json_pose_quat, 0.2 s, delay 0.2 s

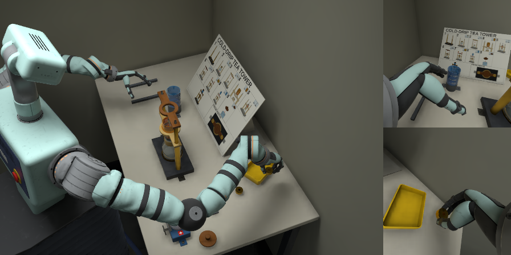R 632 -425 859, 1 -1 -100, 91 -41 1, 20, tips 13 22 104, 19 55 106, 3 53 105. L 501 155 921, 14 -76 -64, -98 -18 0, 81, tips 13 9 103, 17 -88 105, 3 -88 105. Base. Camera -100 -882 2012, 43 51 -75, 76 -65 -1
{"right": {"position": [0.632, -0.425, 0.859], "rotation": [0.006, 0.838, 0.545, -0.001], "gripper": 0.020, "thumb": [0.013, 0.022, 0.104], "index": [0.019, 0.055, 0.106], "middle": [0.003, 0.053, 0.105]}, "left": {"position": [0.501, 0.155, 0.921], "rotation": [0.271, 0.694, -0.582, 0.325], "gripper": 0.081, "thumb": [0.013, 0.009, 0.103], "index": [0.017, -0.088, 0.105], "middle": [0.003, -0.088, 0.105]}, "base": [0.000, 0.000, 0.000]}

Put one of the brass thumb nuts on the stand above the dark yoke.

{"right": {"position": [0.605, -0.341, 0.913], "rotation": [0.001, 0.751, 0.661, 0.002], "gripper": 0.005, "thumb": [0.015, 0.040, 0.099], "index": [0.017, 0.042, 0.101], "middle": [0.004, 0.049, 0.103]}, "left": {"position": [0.501, 0.155, 0.920]}}
